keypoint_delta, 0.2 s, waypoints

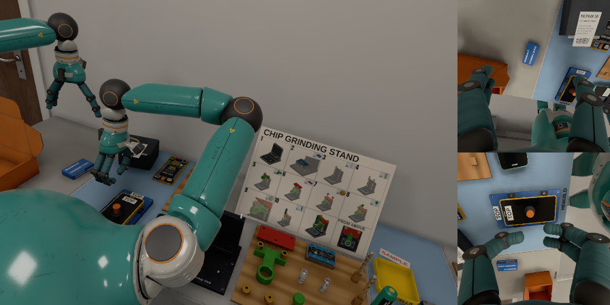R -228 528 625, -4 100 -9, -33 -10 -94, 27, tips 0 -23 129, 12 22 131, -12 21 131. L -411 444 831, 0 100 0, 99 0 -14, 126, tips 0 75 145, 12 -74 147, -12 -74 147. Base. Camera 687, 8 54 84, 99 -16 0

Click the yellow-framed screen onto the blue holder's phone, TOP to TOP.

R500479500499500496502500504t500500500i500500500m500500500 L500500500
